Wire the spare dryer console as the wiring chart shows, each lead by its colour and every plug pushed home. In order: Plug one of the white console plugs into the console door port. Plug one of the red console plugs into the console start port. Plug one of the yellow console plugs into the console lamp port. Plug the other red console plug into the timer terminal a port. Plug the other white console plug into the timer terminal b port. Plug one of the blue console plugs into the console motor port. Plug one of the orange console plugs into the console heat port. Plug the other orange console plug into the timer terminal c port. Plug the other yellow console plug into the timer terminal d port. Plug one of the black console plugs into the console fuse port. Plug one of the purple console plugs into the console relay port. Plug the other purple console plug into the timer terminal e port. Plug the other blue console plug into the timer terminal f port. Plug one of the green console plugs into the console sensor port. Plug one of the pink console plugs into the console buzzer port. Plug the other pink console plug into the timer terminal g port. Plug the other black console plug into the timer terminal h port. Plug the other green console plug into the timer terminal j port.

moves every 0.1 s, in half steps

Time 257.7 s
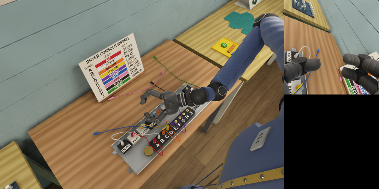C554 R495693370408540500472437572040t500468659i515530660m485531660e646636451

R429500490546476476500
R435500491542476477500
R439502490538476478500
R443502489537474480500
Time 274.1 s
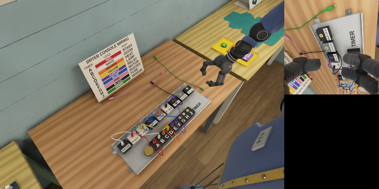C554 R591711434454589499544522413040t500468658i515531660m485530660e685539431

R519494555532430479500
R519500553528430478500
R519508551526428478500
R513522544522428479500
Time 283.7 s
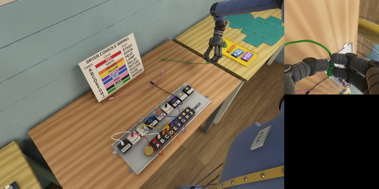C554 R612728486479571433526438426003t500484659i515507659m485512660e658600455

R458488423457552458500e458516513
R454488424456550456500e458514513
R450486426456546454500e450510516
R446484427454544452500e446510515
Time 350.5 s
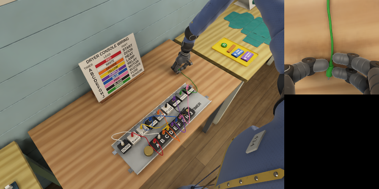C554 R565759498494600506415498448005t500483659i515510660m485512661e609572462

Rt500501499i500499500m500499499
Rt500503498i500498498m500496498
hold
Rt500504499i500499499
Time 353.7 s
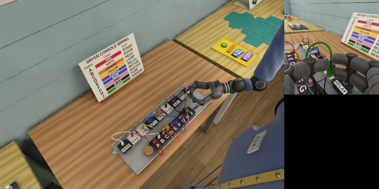C554 R564717406402520493493496600003t500484659i515509659m485512660e674595449

R505568474497500527500
R505574483498500521500
R502582491500500510500
R504574497501500504500
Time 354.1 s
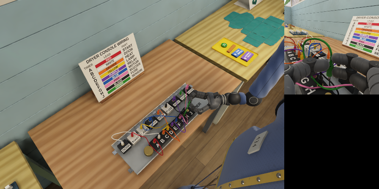C554 R565733404400507493493496600003t500484659i515509659m485512660e684623440

R508554498
R508530498
R504510497
hold
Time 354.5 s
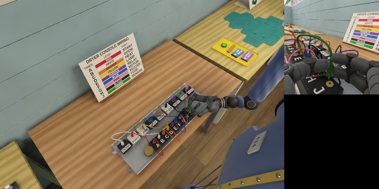C554 R566739404400507493493496600003t500484659i515509659m485512660e686631437

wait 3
R500498498
hold
R498498498
hold
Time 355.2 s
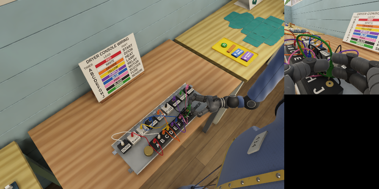C554 R566739404401508493493496600003t500484659i515509659m485512660e686630437

R500498498
hold
R502500500504500497500
R504502501507500493500
R504502501507500493500
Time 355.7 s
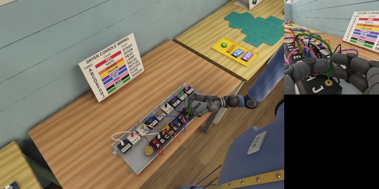C554 R566739404401510494493494600003t500484659i515509659m485512660e685629438

hold
R501502496
R499504496
R500506498
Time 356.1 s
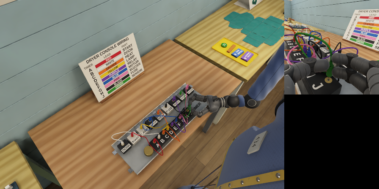C554 R566741404401512494493493599003t500484659i515509659m485512660e685629438

R498506498
R498504498
R498504498
R500504498
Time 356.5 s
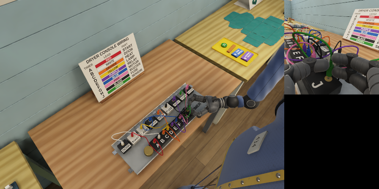C554 R566742404401512494493493599003t500484659i515509659m485511660e686630437

R502506498t500504498m500496498
R502506498t500503498
hold
Rt500504498
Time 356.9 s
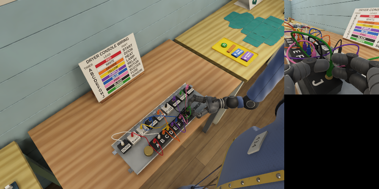C554 R566743404401512494493493599003t500484659i515509659m485511660e686631437

Ri500498499m500495498
Rt500505498i500497499
R500502498m500494498
R500506498t500506497i500496498m500494497
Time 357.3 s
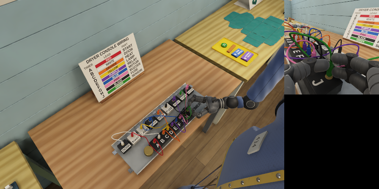C554 R566743404401512494493493599003t500484659i515508659m485511661e686631436

R500508498t500507496m500493497
R500512498i500496498
R500514498t500508496i500495498
R502516500m500492496
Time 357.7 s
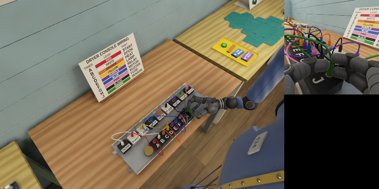C554 R566745404401511494493493599002t500485659i515508659m485511661e686633436

R500512500
Rt500509495i500494497m500491496
hold
Rt500510494m500490495
hold
R502510498t500511494i500493496m500489495
R502512498
Rt500512493m500488494
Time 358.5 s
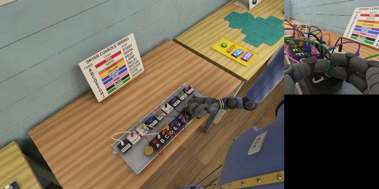C554 R566745404401511494493493599002t500485659i515507659m485511661e686633436

hold
Rt500513492i500492495
hold
Rt500514492i500491495m500487493
Rt500512493i500493496m500489494
R502508500t500502497i500504499m500500497
R502504500t500489500i500513500m500513499
R502500500t500483500i500518500m500513499
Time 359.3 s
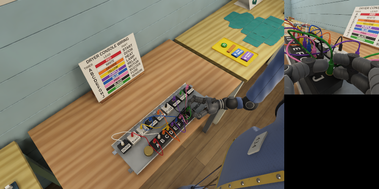C554 R566746404401512494493493600014t500480658i515514659m485517659e686633436

R500492498t500484501i500518501m500517501
Rt500492500i500513501
hold
hold
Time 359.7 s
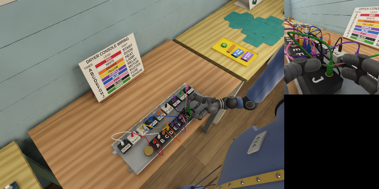C554 R566745404401512494493493599040t500468658i515530660m485530660e686633436

R500498498
R508496500t500498500i500503500m500502500
R529492502
R552482504500500498500i500502500
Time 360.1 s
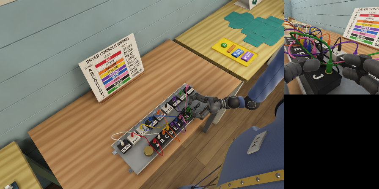C554 R570744405401512494493493600043t500466658i515532660m485532660e686631436

R571466506499500496500
R571450508500500490500
R560436504502500481500
R547428503503500475500
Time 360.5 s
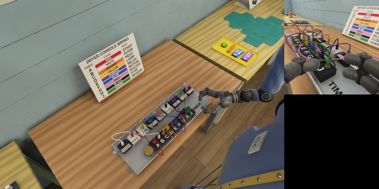C554 R584733407403523494492493599044t500466658i515533660m485532660e683613443

R539424502501500475500
R535424503501500475500
R527436503502500481500
R520452500502500489500
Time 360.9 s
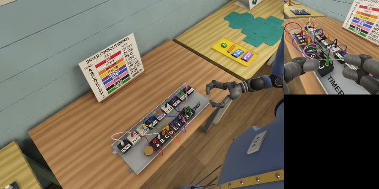C554 R591720408408539495491493599044t500466658i515533660m485532660e668585451

R512472500499500496500
hold
hold
hold
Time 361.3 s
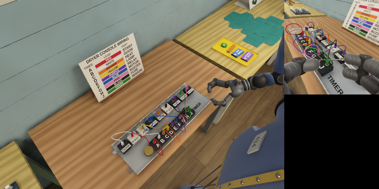C554 R592717408409540494491494599044t500466658i515533660m485532660e665581452

hold
hold
hold
hold
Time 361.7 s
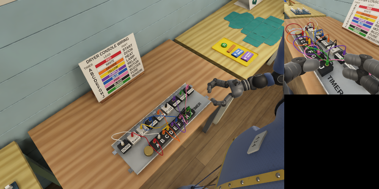C554 R592717408408540494491494599044t500466658i515533660m485532660e665581452

hold
hold
hold
hold
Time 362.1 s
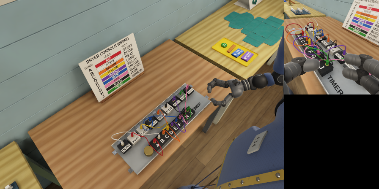C554 R592717408408540494491494599044t500466658i515533660m485532660e665581452

done
